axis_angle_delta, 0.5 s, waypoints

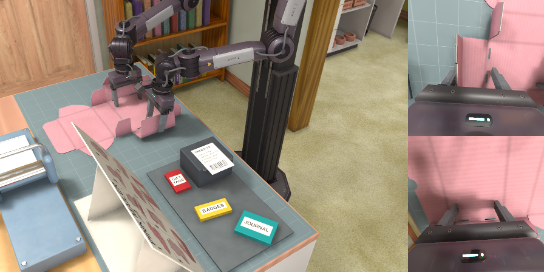R 510 -112 875, 0 5 -100, 100 2 0, 84. L 500 85 896, 20 -4 -98, -1 -100 4, 72. Base. Camera 974 1058 1711, -44 -64 -63, -84 55 4

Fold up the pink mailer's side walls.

right position: -0.2 0.0 -1.0; rotation: 1.00 0.06 -0.01 0.4; gripper: 8.4
left position: 0.4 -5.1 4.5; rotation: -0.74 -0.47 0.47 4.3; gripper: 7.2
